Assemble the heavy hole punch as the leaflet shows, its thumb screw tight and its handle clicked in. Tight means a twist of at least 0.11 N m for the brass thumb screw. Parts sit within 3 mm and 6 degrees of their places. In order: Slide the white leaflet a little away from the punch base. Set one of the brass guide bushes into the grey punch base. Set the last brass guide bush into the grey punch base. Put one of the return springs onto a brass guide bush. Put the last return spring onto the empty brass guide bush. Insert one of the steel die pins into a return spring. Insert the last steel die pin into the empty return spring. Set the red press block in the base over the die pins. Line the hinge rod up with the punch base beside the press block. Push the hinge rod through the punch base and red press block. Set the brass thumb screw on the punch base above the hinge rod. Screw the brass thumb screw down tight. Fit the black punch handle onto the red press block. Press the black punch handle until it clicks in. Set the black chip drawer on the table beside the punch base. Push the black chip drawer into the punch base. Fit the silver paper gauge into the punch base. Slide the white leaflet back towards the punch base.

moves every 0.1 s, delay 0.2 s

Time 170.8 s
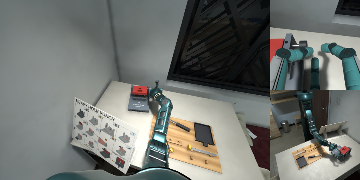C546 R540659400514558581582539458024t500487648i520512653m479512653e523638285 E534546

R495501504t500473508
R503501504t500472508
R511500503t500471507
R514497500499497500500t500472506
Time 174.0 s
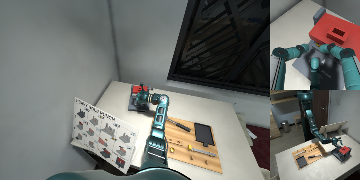C546 R503658387459564565588547510029t500476653i518510652m479512653e522636289 E534546

Ri504502501
Ri505503501
R500501500
R502501491499501499500
R507500482499502498500i505503502
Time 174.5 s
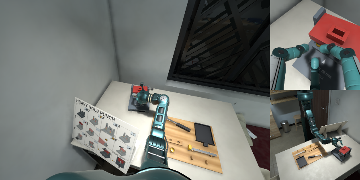C546 R503658386458564564587548509029t500476653i518511652m479512653e522636289 E534546

R521497477497506496500i501501501
R537495478495510494500i499499500
R547496486494514494500
R550499495496515494500
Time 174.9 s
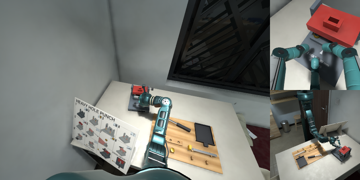C546 R512657378468569565590543500032t500476653i522513653m479512653e523640281 E534546

R550503508499516495500i499499500
R548504518501516495500
R542505527504516496500
R535505534508515497500
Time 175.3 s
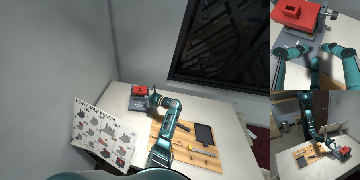C546 R534658380488573568591536478031t500476653i521512653m479512653e527640280 E534546

R526504536510515498500
R518502534511515498500
R511501528510512498500
R507501520507509499500
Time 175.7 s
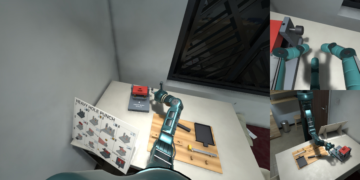C546 R546659394506564577585537463031t500476653i520512653m479512653e529636285 E534546

R503500510504505500500
R501500503502502500500
hold
R499500500
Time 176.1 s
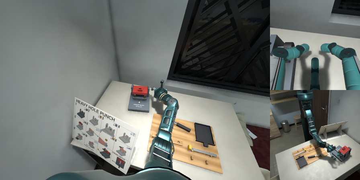C546 R549659400513559580582539458031t500476653i520512653m479512653e528636286 E534546

hold
hold
R499499501
hold
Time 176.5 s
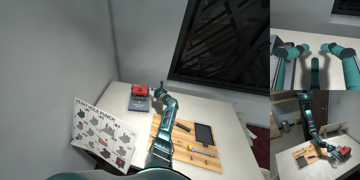C546 R549659400513558580582539458031t500476653i520512653m479512653e528636286 E534546

hold
hold
R496500501
R491500502501500499500
R489501502
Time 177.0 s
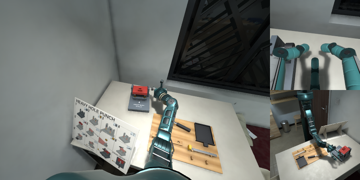C546 R548659400513558580582539458031t500476653i520512653m479512653e527636286 E534546

R490501501
R490500500
R489500499
R488500500
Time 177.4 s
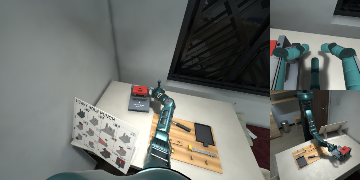C546 R544659401514557581582539459031t500477653i520512653m479512653e525637286 E534546

R488500501
hold
hold
R497501500t500496502
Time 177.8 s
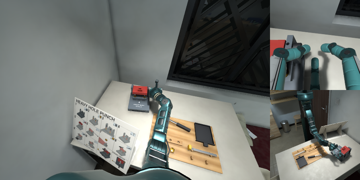C546 R540659401514557581582539458028t500480651i520512653m479512653e523638285 E534546

Rt500495502
R499501499t500492502i502501500m499501500
R508502492498500501500t500488502i503502500m497502500
R518504482497501502500t500488502
R522506467494502504500t500494500
R519507455491503506500t500501499
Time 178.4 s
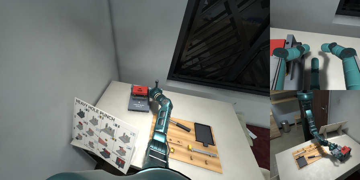C546 R542659398513559580582539458037t500472653i522513653m478513653e525639283 E534546

R516506448488503506500t500504499
R512505445487504506500
R508503445487505507500
R505502445487506507500
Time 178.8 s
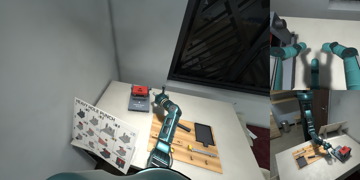C546 R550662379511570571577539449039t500471653i523514653m476514653e525644272 E534546

R503501445486507506500
R502501445486508506500
R502500445486509506500
R502500445486511505500
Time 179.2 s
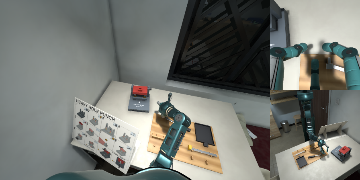C546 R551663355510583556568535436038t500472652i523514653m476514653e522649261 E534546

R502501445486512505500
R503503445486513505500
R504504446486514504500
R504505447487515504500
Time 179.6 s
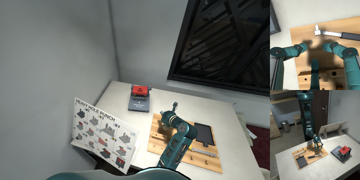C546 R552664331510592537554526420038t500472652i523514653m476514653e518651253 E534546

R504507447488515504500
R504508450488515504500
R504508459490513503500
R503506470492510502500
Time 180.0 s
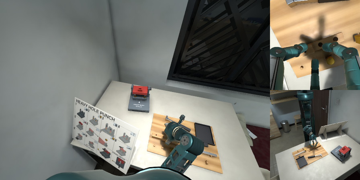C546 R554667308510598519534514407038t500472652i523514653m476514653e513653246 E534546

R502504483
hold
hold
hold
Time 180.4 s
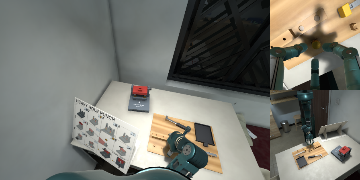C546 R555669297509599509523507403038t500472652i523514653m476514653e511653243 E534546

hold
hold
R501500500
hold
hold
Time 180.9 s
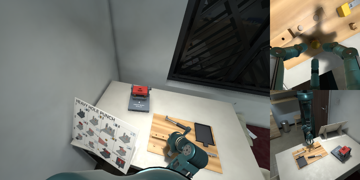C546 R555669297509599509523506403038t500472652i523514653m476514653e511653244 E534546

hold
R500510500
R501520501
R501524501499501501500
R502521502
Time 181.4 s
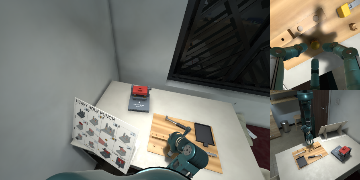C546 R555672297509599508523506403038t500472652i523514653m476514653e510653242 E534546

R501513501500500500500
hold
hold
hold
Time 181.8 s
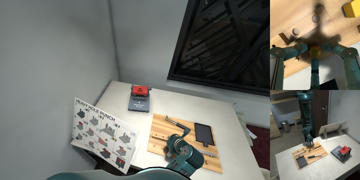C546 R555679298509599508522506403038t500472652i523514653m476514653e508653241 E534546

Rt500503500i497498500m503498500
Rt500505500i495497500m505497500
Rt500505500i495497500m505497500
Rt500505500i495497499m505497499
Rt500505500i495497499m505497499
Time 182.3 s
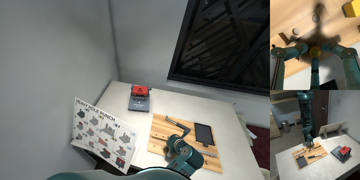C546 R555679298509599508522506403031t500476652i520512653m479512653e508653241 E534546

Rt500505500i495497500m505497500
Rt500505500
Rt500502499i498499499m502499499
Rt500505497i492496495m508496495
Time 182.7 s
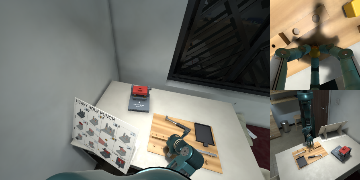C546 R556679298509599508522506403021t500481653i516509653m484509653e508653241 E534546

Rt500509495i487493492m513493492
Rt500510495i486492492m514492492
Ri487493493m513493493
R500500500
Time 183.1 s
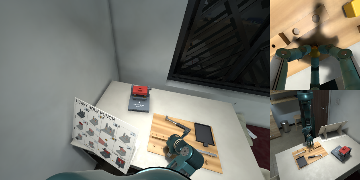C546 R555679298509599508522506403019t500482652i515509652m485509652e508653241 E534546

hold
hold
R500488502
R500475507
R501469522500501501500
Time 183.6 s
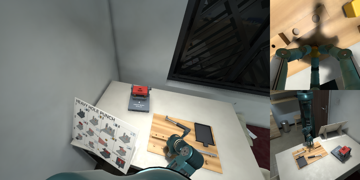C546 R555678298509599508522506403018t500482652i515509652m485509652e508653241 E534546

R502470537499502502500
R503473546499502503500
R504475550499502502500
R504477552
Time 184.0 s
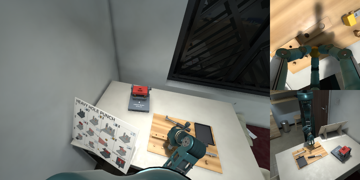C546 R556666309508599507520505402018t500482652i515509652m485509652e520651254 E534546

R504479552500501501500
R504481552
R503482553501501501500
R501483554
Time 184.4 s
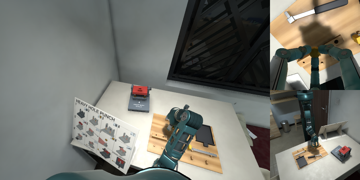C546 R558657331505600505518504402018t500482652i515509652m485509652e530643273 E534546

R499484553
R497485553
R494485553501500499500
R490486553
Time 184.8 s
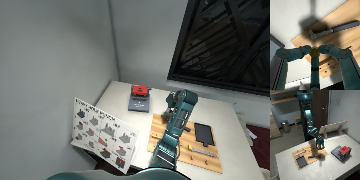C546 R558650353504600505518505402018t500482652i515509652m485509652e533632289 E534546

R486488553
R481490552501499498500
R477492550
R472495547501499498500
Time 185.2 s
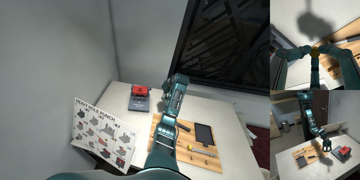C546 R553644376505600505518504402018t500482652i515509652m485509652e531618304 E534546

R467498544502498498500
R462502539502498498500
R460505533503498498500
R465506525
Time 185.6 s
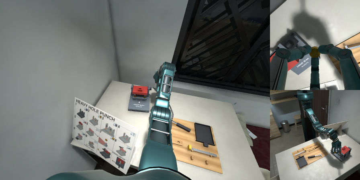C546 R541642396508600506520504402018t500482652i515509652m485509652e523603315 E534546

R473505518502499499500
R486503510
R496502503501499500500
hold
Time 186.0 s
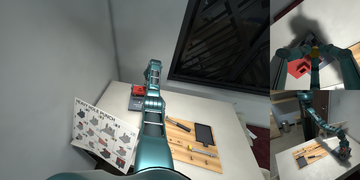C546 R527644406509599507522505403018t500482652i515509652m485509652e517596319 E534546

hold
R501503499501500499500
R502507499501500497500
hold
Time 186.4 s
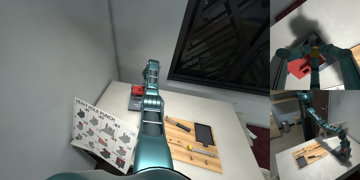C546 R527645406509599508522506403018t500482652i515509652m485509652e517598319 E534546

hold
hold
R500501500
R500503500
R500504500
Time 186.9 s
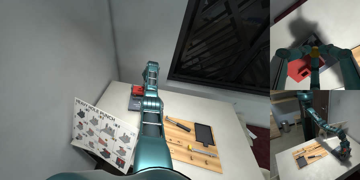C546 R528647406512599509523506403018t500482652i515509652m485509652e516599318 E534546

R500503500
hold
hold
R500502500500500500500
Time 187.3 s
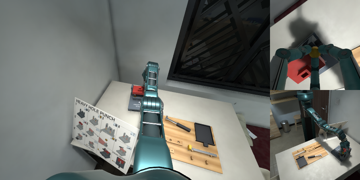C546 R528647406512599509523507403018t500482652i515508652m485509652e516599319 E534546

R499501500
hold
hold
R501499499
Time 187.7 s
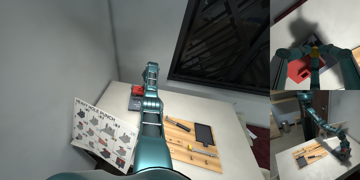C546 R527648406512599509523506403018t500482652i515508652m485509652e516599318 E534546

hold
R502499499
hold
R502499501
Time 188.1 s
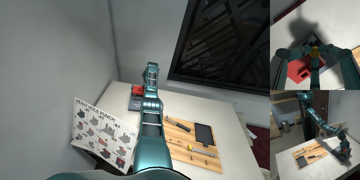C546 R528648406512599509523507403018t500482652i515508652m485509652e516600318 E534546

hold
R501500501
R501500501
R500499501
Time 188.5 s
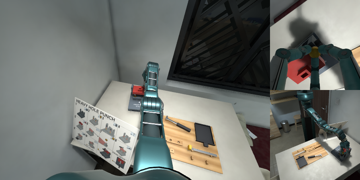C546 R528648406512599509523506403018t500482652i515508652m485509652e517599318 E534546

hold
R500500499
R501500499
R500501499
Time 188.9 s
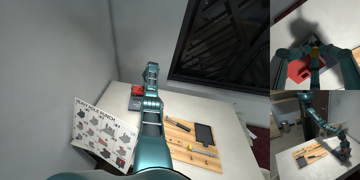C546 R528648406512599509523506403018t500482652i515508652m485509652e517599318 E534546

hold
hold
hold
R501503500
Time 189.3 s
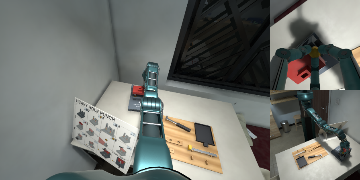C546 R528648406512599509523507403018t500482652i515508652m485509652e516599318 E534546

R501505500
R501504500
hold
hold
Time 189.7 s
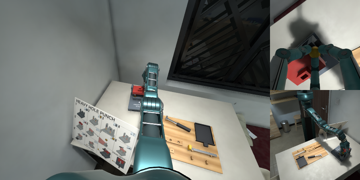C546 R528649406512599509523507403018t500482652i515509652m485509652e517600318 E534546

R500500500500504500500t500513494i484490490m516490491
R500499501500508500500i483490489m517490490
R500499501500511500500t500514493i483489489
R500499501501512500500m517489490
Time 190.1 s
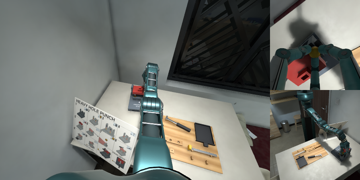C546 R528649406512599509517506402018t500482652i515508652m485509651e516599318 E534546

R500499501501509500500
hold
hold
R501499500500500500500t500510496i487492493m513492493
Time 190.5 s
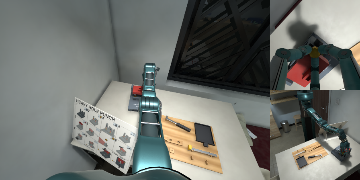C546 R528649406512599508505507400018t500482652i515508652m485509651e515599319 E534546

Rt500503499i495497498m505497498
Rt500499500i501500500m499500500
R501498500t500499500i501501500
R502492499500498499500t500498500i502501500m499501500
R503487497499495498500t500498499m499501499
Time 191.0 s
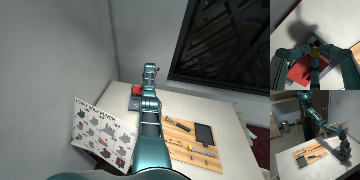C546 R528649406512599508505507400022t500481652i516509652m483510652e515599319 E534546

R504487495497490496500t500495500i505503500m496502500
R505489494495486494500i505503500
R506491494495484493500t500496501m496502501
R506493495495484493500
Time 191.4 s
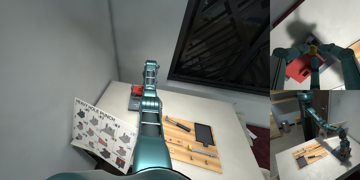C546 R530644404517598506519503402030t500476652i520511652m480511652e515598319 E534546

R506494495496484493500
R506493496497484493500
R505495497497483494500
R504496499497483494500
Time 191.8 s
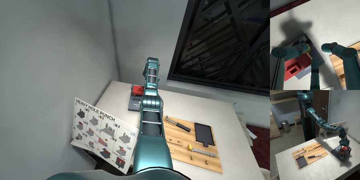C546 R532641402526596506541494409034t500475653i522513652m478512652e516598319 E534546

R503497499498483494500
R502497500498483495500
R502498501498482495500
R502499502499482495500
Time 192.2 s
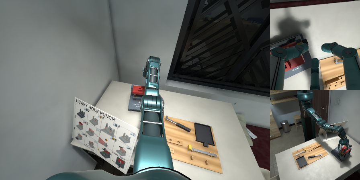C546 R534639402533594510562487423034t500475653i522513652m478512652e517597319 E534546

R501501502500483496500
R500502502500483496500
R499502503501483496500
R498503504501482496500
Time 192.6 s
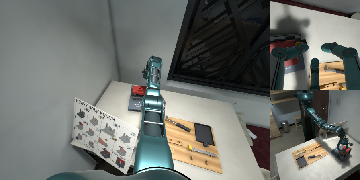C546 R534639403535592518579481441034t500475653i522513652m478512652e518597319 E534546

R498504504502482496500
R497505504502482497500
R495506505502483497500
R494506505502483497500
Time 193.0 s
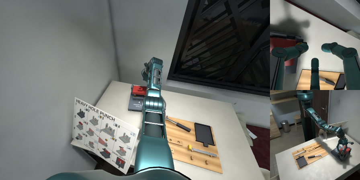C546 R533641405534589530590478463034t500475653i522513652m478512652e519599318 E534546

R493507505503482498500
R494507504503483498500
R495506503503487498500
R496504503502490499500
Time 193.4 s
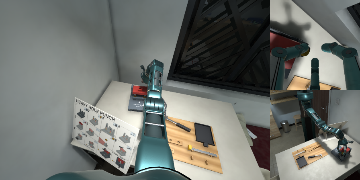C546 R531643408529586542596475486034t500475653i522513652m478512653e520600317 E534546

R498502502
R499500500501498500500
hold
R500500500500500500500
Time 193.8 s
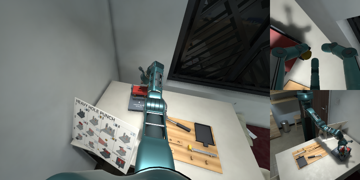C546 R529644409525585546596474495034t500475653i522513652m478512653e520601317 E534546

hold
R501500500
hold
hold
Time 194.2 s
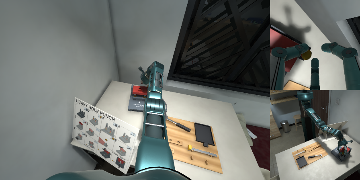C546 R529645409525585546596474495034t500475653i522513652m478512653e520601317 E534546

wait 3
R500504500
R499508501500500499500
R499510502
R500507502
